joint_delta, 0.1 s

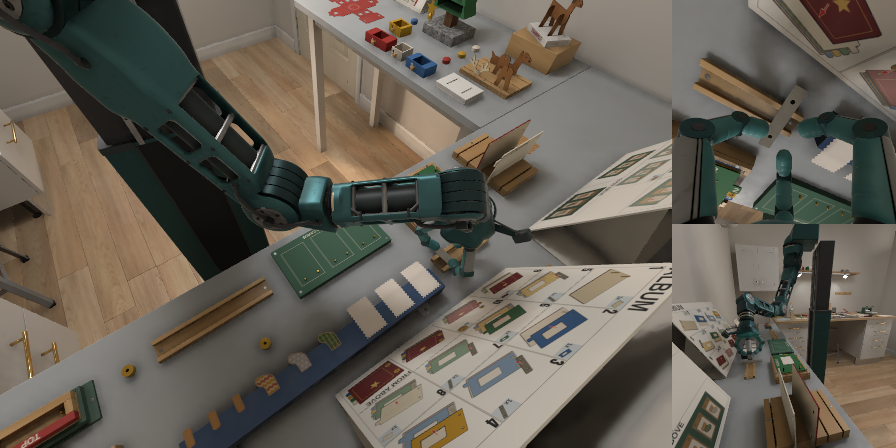R joints -59 26 83 28 -80 136, 288 442 36, -1 0 -100, 26 -97 0, 36, tips 0 -27 137, 22 13 137, -23 13 137. Torso joints 727. Base. Camera 507 119 607, -53 21 -82, 37 93 -1

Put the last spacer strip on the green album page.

R498500499494503503501t500500500i500501500m500500500 B500500500
